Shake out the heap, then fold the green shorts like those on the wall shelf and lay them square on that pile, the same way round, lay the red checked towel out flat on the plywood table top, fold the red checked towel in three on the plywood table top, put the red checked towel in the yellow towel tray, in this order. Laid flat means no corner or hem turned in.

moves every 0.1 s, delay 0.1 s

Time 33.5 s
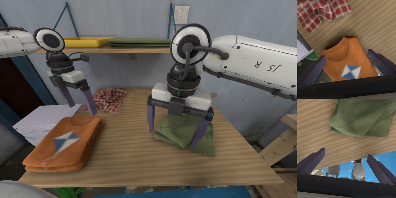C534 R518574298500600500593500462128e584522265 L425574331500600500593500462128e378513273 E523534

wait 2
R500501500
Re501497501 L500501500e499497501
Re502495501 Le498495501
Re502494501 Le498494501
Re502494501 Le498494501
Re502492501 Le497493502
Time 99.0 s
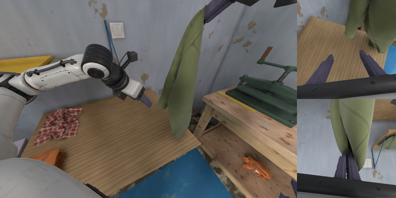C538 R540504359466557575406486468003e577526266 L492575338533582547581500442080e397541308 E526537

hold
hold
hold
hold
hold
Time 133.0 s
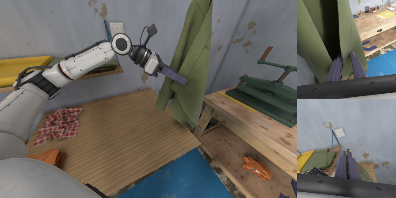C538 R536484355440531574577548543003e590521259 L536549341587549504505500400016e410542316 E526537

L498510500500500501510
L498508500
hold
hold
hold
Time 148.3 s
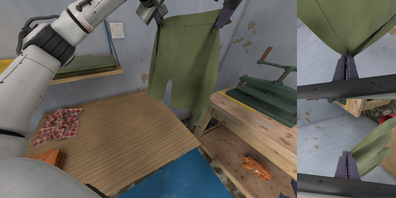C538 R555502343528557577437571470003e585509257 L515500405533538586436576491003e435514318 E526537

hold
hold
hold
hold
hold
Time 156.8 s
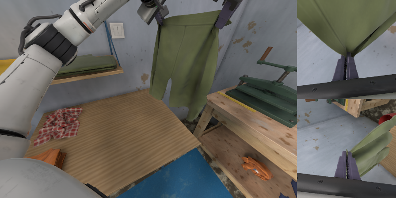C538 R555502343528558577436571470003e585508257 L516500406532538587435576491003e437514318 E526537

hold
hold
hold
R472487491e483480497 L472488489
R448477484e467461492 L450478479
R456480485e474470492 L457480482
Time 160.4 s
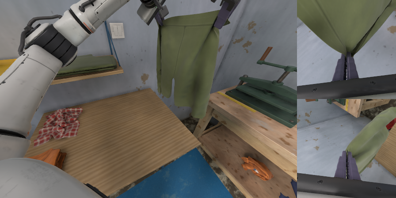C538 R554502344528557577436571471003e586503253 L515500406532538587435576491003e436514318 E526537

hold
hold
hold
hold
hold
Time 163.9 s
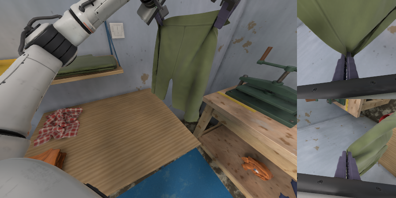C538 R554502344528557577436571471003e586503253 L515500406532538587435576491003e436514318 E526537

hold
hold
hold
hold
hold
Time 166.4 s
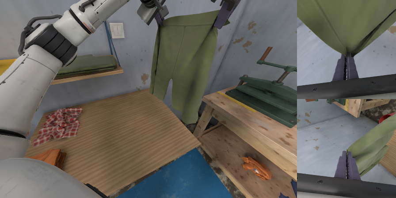C538 R554502344528557577436571471003e586503253 L515500406532538587435576491003e436514318 E526537

hold
hold
hold
R502501501 L502501502501501501500
R504503502 L505503504502502503500
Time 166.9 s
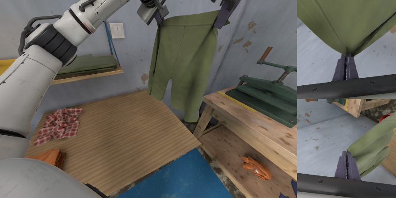C538 R554502344528557577436571471003e586503253 L515500406532538587435576491003e436514318 E526537

R505505504 L508505505504503506500
R506506505500499501500 L509506506505504508500
R508507506501499502500 L511507508506506510500
R509508507 L513507509507507511500
R510509507501500501500 L514508509508507512500
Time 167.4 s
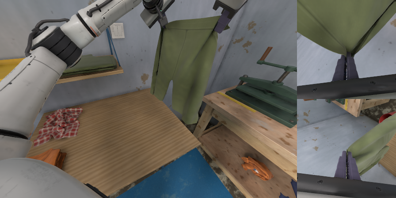C538 R558505347527557577435570471003e588505253 L521504410535536587425566503003e439515319 E526537

R509509508500499501500 L513508510508507512500
R509509508501499502500e507512502 L513509510508507512500
R510509507 L514510509507507512500
R510509507501499501500 L514509510507507512500
R509509507500499501500 L514508509508507512500
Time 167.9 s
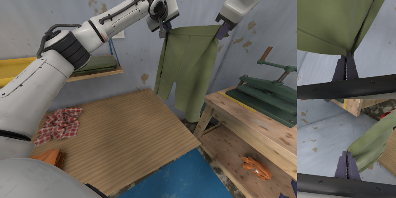C538 R562510351525557578434569471003e592511254 L527508414538533586414548520003e444517319 E526537

R509509507501499502500 L513509509508507512500
R509508507 L513509509507507511500
R508507506 L512507508506506510500
R507505505500500501500 L510506507506505509500
R505504504 L507504506505504507500
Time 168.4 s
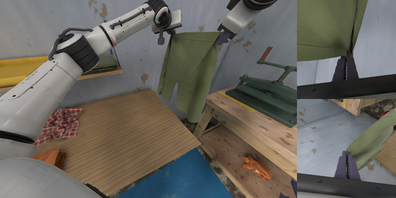C538 R567515356523557579433568470003e595515254 L535513420543531585410523537003e450519320 E526537

R504503503501499501500 L504504504503502504500
L503502502
hold
L499499500500500500500
hold
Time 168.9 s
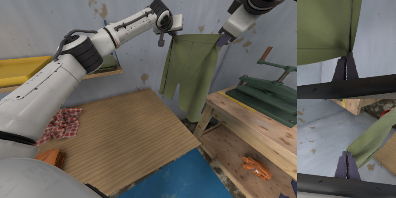C538 R569517357521557579432567470003e596516254 L537515421544530584410517541003e452519320 E526537

R500499499 L499499501
hold
hold
hold
hold
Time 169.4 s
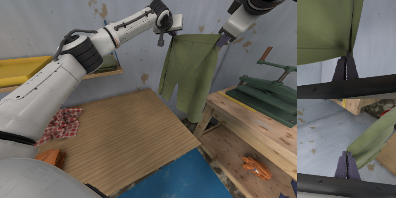C538 R569517357521557579432567470003e596516254 L537515421544531584410517541003e453519319 E526537

hold
hold
hold
hold
hold
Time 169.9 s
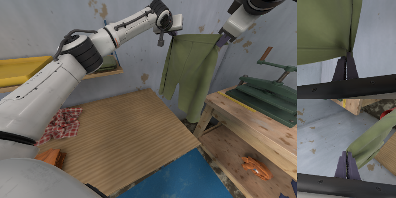C538 R569517357521557579432567470003e596517254 L537515421544531584410517541003e453519319 E526537

hold
hold
hold
hold
hold
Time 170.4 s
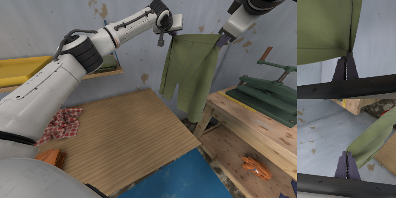C538 R569517357521557579432567470003e596517254 L537515421544531584410517541003e453519319 E526537

hold
hold
hold
hold
hold
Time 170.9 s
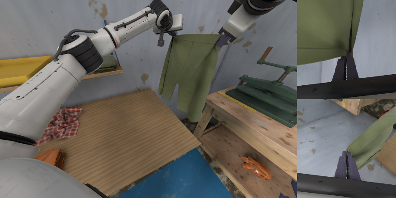C538 R569517357521557579432567470003e596517254 L537515421544531584410517541003e453519319 E526537

hold
hold
hold
hold
hold
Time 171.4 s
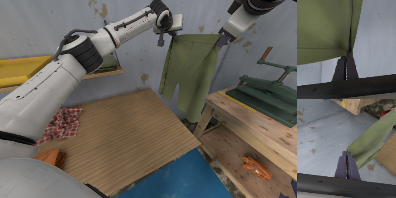C538 R569517357521557579432567470003e596517254 L537515421544531584410517541003e453519319 E526537

hold
hold
hold
hold
hold
hold
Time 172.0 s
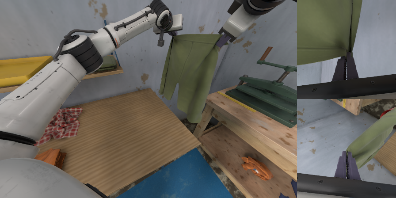C538 R569517357521557579432567470003e596517254 L537515421544531584410517541003e453519319 E526537

hold
hold
hold
hold
hold
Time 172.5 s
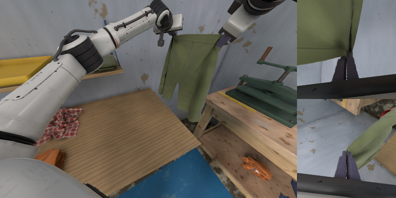C538 R569517357521557579432567470003e596517254 L537515421544531584410517541003e453519319 E526537

hold
hold
hold
hold
hold
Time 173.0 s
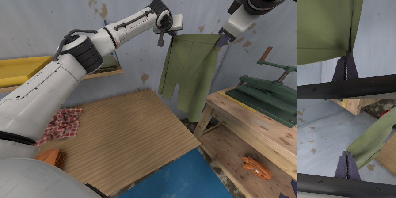C538 R569517357521557579432567470003e596517254 L537515421544531584410517541003e453519319 E526537

hold
hold
hold
hold
hold
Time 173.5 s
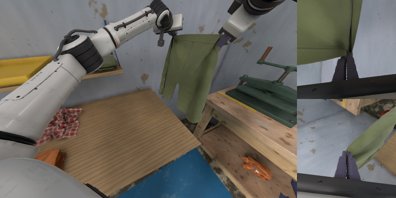C538 R569517357521557579432567470003e596517254 L537515421544531584410517541003e453519319 E526537

hold
hold
hold
hold
hold
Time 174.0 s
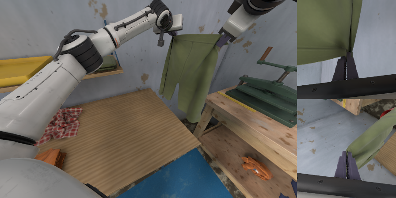C538 R569517357521557579432567470003e596517254 L537515421544531584410517541003e453519319 E526537

hold
hold
hold
hold
hold
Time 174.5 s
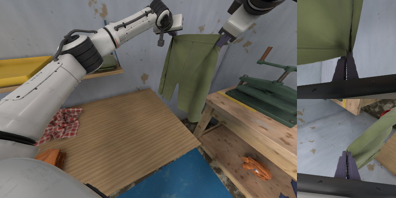C538 R569517357521557579432567470003e596517254 L537515421544531584410517541003e453519319 E526537

hold
hold
R500504499 L499505500
R500510499499501500500 L499511500e494501501
R500516499499501501500 L500517501500500499500
R499520499498500501500 L500520501
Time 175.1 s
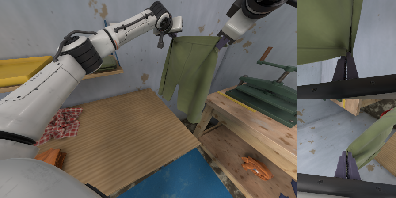C538 R569519357522558579432567470003e596517254 L537517421544531584410517541003e451520320 E526537

R500525499498500501500 L500526502499499499500
R500529499498500502500 L500529502499499498500
R500532499498500502500 L500532501
R500532500497501501500 L500532501500500499500
R500532500497501501500 L500532501499500498500
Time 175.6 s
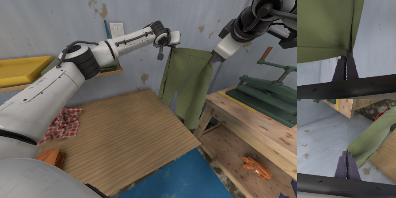C538 R569534357521561576431564468003e599525254 L538531422545531584411520540003e448526322 E526537

R499533499497500502500 L500533501
R500533499498500502500 L500533501499499498500
R501532499498500501500 L501532501
R500533499497501501500 L501532501500500498500
R500533499497501502500 L500532501500500498500
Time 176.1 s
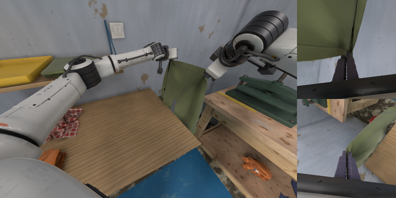C538 R569552357521565573429561465003e601533254 L538549422545531584411523539003e446536323 E526537

R499532500498500502500 L500532501
R500532500498500501500 L501531501499500499500
R500533499497500501500 L501531501499500498500
R500532499497500502500 L500532501499499498500
R500532499498501502500 L501533501
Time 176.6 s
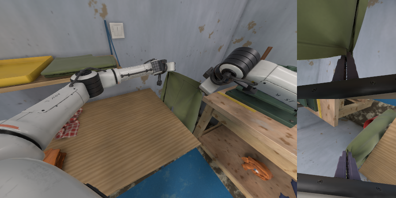C538 R569570357520570569427558463003e602541254 L538567423546531583412527539003e446545323 E526537

R500533500498501501500 L501532501500500499500
R499532500498500501500 L500531502500500498500
R498531501497500502500 L498531503499499498500
R497531502496500503500 L497531504499499498500
R494531504495500503500 L495530506499499497500
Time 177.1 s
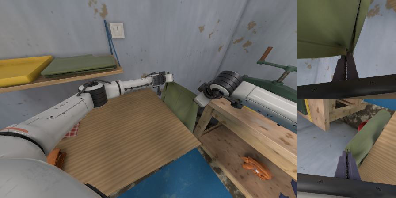C538 R569588357519573565425554461003e601549254 L538585424546531583412530538003e448556322 E526537

R491530506494501504500 L491529508498498496500
R489529507493501504500 L489527510498497496500
R487528507493500505500 L488527510498496495500
R486527506493500505500 L487526509498496495500
R484525503493500505500 L485524506497497495500
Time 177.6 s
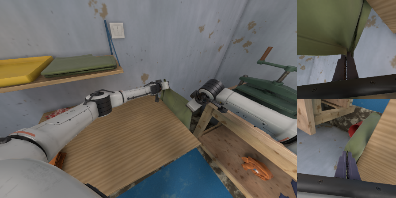C538 R564605361514582556422543456003e593555259 L534601428545530584413538533003e451565319 E526537

R481521500494500505500 L482520503497497495500
R478517494495500504500 L479516497496496495500
R476514489495500504500 L477514491494496495500
R474511485495500504500 L475511487494497495500
R472509483495500505500 L474510485494498495500
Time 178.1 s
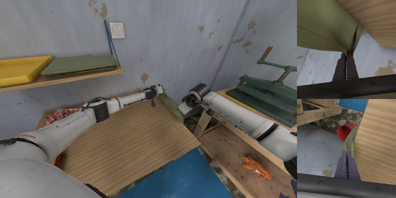C538 R553617359507589546418531451003e585558263 L524612428543533584416548524003e445572317 E526537

R471509483495500505500 L475510485494498495500
R474509483494501505500 L476509485494497495500
R477508485495500504500 L479508487494497496500
R479506487496500504500 L482507489495498496500
R484505490497500503500 L486505491497499497500
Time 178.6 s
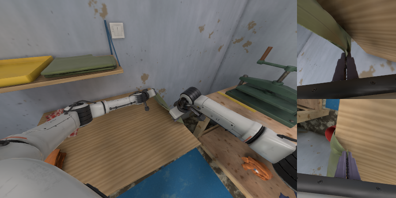C538 R539622351500593537416520450003e582561263 L510617420542539582420558513003e428574314 E526537

R488503493 L489504493498499498500
R493502495499500501500
L498500499
hold
hold
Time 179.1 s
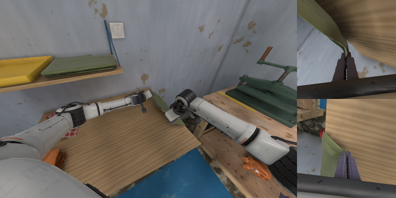C538 R534624347498594534415516450003e580562264 L506619417542540581421561510003e423575313 E526537

hold
L500500500
hold
hold
hold
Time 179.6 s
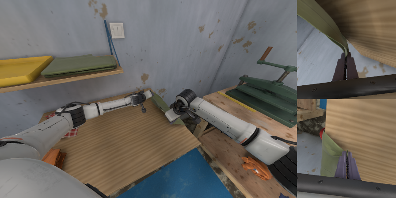C538 R534624347498594534415516449003e580562264 L506619417542540581421561510003e423575313 E526537

hold
hold
hold
hold
hold
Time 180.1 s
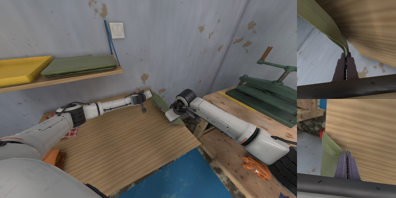C538 R534624347498594534415516449003e580562264 L506619417542540581421561510003e423575313 E526537

hold
hold
hold
hold
hold
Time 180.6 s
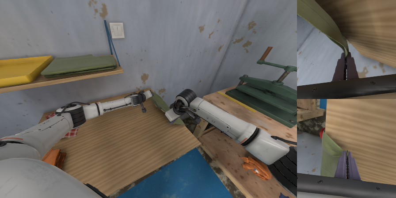C538 R534624347498594534415516449003e580562264 L506619417542540581421561510003e423575313 E526537

hold
hold
hold
hold
hold
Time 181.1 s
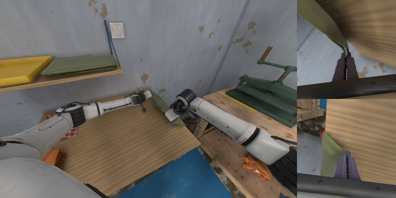C538 R534624347498594534415516449003e580562264 L506619417542540581421561510003e423575313 E526537

hold
hold
hold
hold
hold
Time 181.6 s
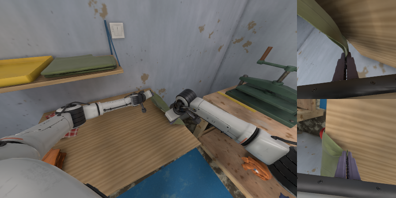C538 R534624347498594534415516449003e580562264 L506619417542540581421561510003e423575313 E526537

hold
hold
hold
hold
hold
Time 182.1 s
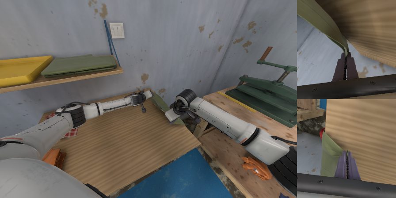C538 R534624347498594534415516449003e580562264 L506619417542540581421561510003e423575313 E526537

hold
hold
hold
hold
hold
